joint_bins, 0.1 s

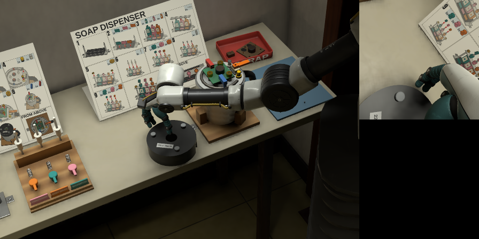R joints 42 -3 44 -17 -66 40, 612 -233 862, -19 13 -97, 81 -55 -23, 69, tips 15 5 124, 24 88 125, 6 89 125, -10 40 66, -22 39 60. Torso joints 452. Base. Camera 202 1001 2150, 19 -69 -70, -98 -20 -7

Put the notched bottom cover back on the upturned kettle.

128 128 128 128 128 128 181 128 128 128 128 128 128 128 128 128 128 128 128 128 128 128 128 128 128 128
